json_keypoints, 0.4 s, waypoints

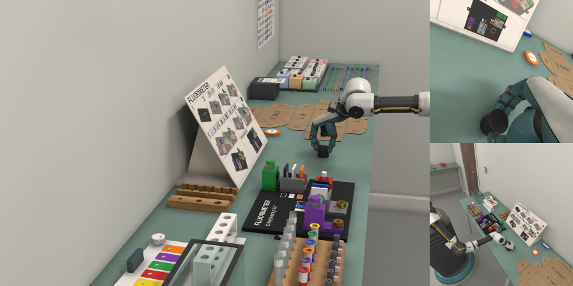R 438 -612 19, 0 0 -100, 77 -64 0, 28, tips 15 24 124, 24 68 125, 6 67 125, -10 40 63, -21 39 57. Base. Camera 585 1166 670, 11 -94 -34, -99 -10 -3
{"arm": {"points": [438.3, -611.7, 138.9, 419.7, -596.1, 19.0, 456.8, -627.0, 18.9], "thumb": [14.8, 24.3, 124.1], "index": [23.9, 68.1, 125.3], "middle": [6.4, 67.1, 125.1], "ring": [-9.6, 39.8, 62.9], "little": [-20.8, 39.1, 56.7]}, "base": [0.0, 0.0, 0.000]}

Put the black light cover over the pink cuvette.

{"arm": {"points": [440.6, -588.4, 186.9, 427.4, -577.7, 66.9, 453.7, -598.6, 66.9], "thumb": [16.7, 41.7, 119.6], "index": [22.8, 58.3, 123.4], "middle": [6.3, 59.2, 122.2], "ring": [-9.6, 39.8, 59.9], "little": [-20.0, 39.8, 54.5]}}
